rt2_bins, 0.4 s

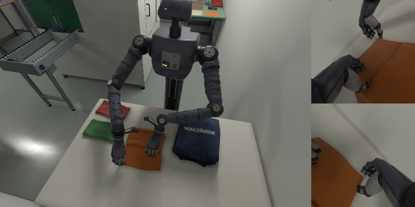R 698 -105 866, 2 1 -100, 93 36 2, 40, tips 15 19 124, 21 75 126, 4 74 125, -12 75 122, -28 77 109. L 587 29 847, 14 -2 -99, -98 12 -14, 35, tips 15 -22 124, 21 -72 125, 4 -71 125, -12 -73 121, -27 -74 109. Base. Camera 959 200 1767, -62 -23 -75, -34 94 -1

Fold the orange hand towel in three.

0 128 128 128 128 128 128 148 128 128 128 128 128 128 128 128 128 128 128 128 128 128 128 127 153 127 128 128 128 162 128 128 128 128 128 128 128 128 128 128 128 128 128 128 128 128 128 128
